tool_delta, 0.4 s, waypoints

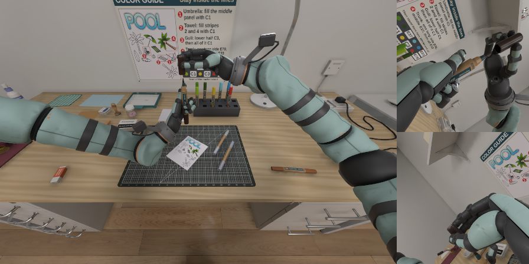R -33 93 325, -90 -3 -44, -44 -12 89, 8, tips 12 28 104, 20 49 105, 5 47 105. L 9 187 312, 89 -44 -5, -1 9 -100, 0, tips 55 -81 66, 19 -37 49, 4 -36 46. Base. Head 0 23. Camera 430, 0 69 72, 100 0 0

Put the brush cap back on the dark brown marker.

R496500499496501503492t501516494i499495499m500491495 L500500500500500500500t500501501i500497498m500496498 B500500500
